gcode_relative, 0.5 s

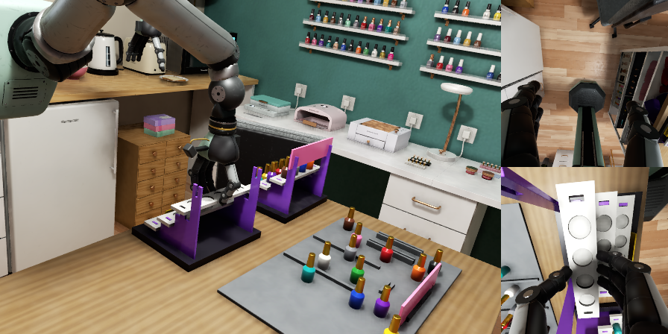R 251 -567 985, 0 0 -100, 4 100 0, 36, tips 0 -28 144, 23 25 147, 0 26 146, -23 26 146. L 585 79 1158, 0 0 -100, 0 -100 0, 126, tips 0 76 145, 23 -74 147, 0 -74 147, -23 -74 147. Base. Camera -457 -1147 1397, 77 54 -34, 61 -78 14

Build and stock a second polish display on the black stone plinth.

T1 G91 G1 X0.7 Y-5.5 Z-6.4 A0.4 B-0.1 C-0.8 S21.0
